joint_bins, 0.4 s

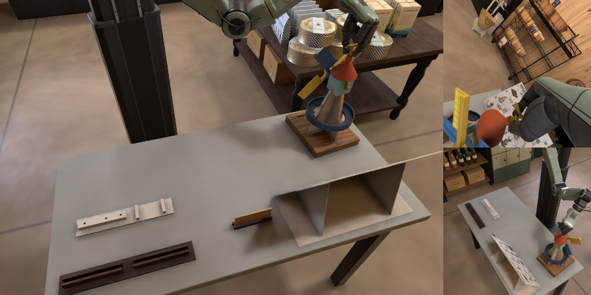R joints -60 47 81 -41 -100 23, 538 527 382, 16 -24 -96, 96 25 10, 2, tips 19 41 149, 21 70 150, 8 55 76, -13 51 68. Torso joints 714. Camera 1079 -274 876, -58 35 -74, 51 86 0

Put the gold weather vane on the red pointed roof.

128 128 128 128 128 128 24 128 121 128 127 135 128 128 127 130 128 128 130 128
